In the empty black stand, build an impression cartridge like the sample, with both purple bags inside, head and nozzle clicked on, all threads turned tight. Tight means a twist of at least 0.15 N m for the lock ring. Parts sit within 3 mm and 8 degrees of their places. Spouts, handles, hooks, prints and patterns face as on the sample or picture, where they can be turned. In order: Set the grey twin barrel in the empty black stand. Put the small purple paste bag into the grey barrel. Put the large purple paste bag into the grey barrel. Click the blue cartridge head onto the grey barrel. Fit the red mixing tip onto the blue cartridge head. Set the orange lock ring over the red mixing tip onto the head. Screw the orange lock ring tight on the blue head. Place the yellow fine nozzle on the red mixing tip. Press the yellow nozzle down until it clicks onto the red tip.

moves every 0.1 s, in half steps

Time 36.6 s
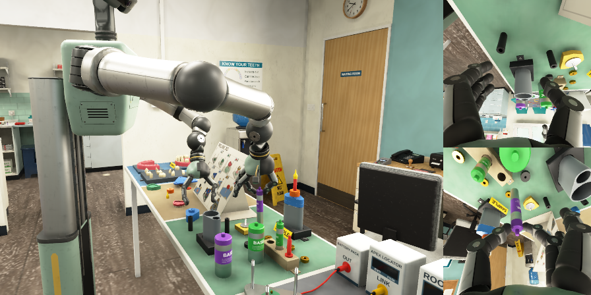C510 R529579496508590543401501516016t500482644i523578644m500516646r477578645e488499402 L479603535507589455599499514083t500551645i523450646m500450647r477450646e450524633

R409450511 L466522590504528499500e451466549
R403456504 L468524592506530500500
R401468497499500502500 L468526591506530500500
R397478491499498504500e481488476 L470530591506528500500
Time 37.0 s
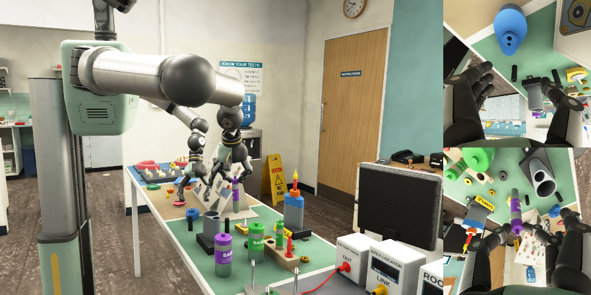C510 R508571497508590543401501517016t500482644i523578644m500516646r477578644e483496395 L472608555498591458600499492083t500551645i523450646m500450647r477450646e439517643

R410494490 L473528577504522501500
R433506491499500502500 L478522562504514501500
R460512492 L487514538502506501500
L495506515
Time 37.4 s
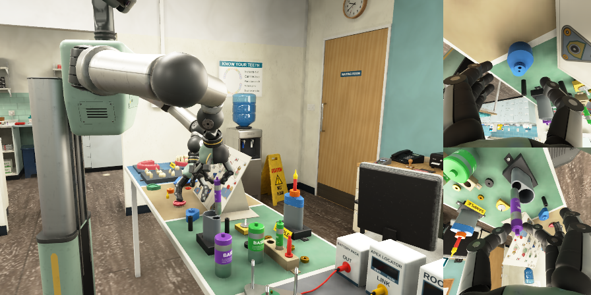C510 R495572495507590543401500516016t500482644i523578644m500516646r477578644e480497392 L468612566493591460599500483083t500551645i523450646m500450647r477450646e432514647

R496502499
hold
hold
hold
R496498499
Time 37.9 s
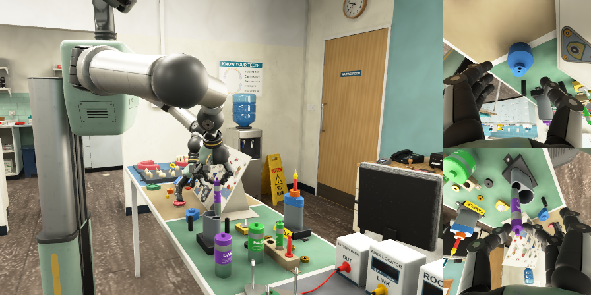C510 R496572495507590543401500516016t500482644i523578644m500516646r477578644e480497392 L468613566493591460599500483083t500551645i523450646m500450647r477450646e432514647

R497498497 L499498497
hold
R499500497
L498500499
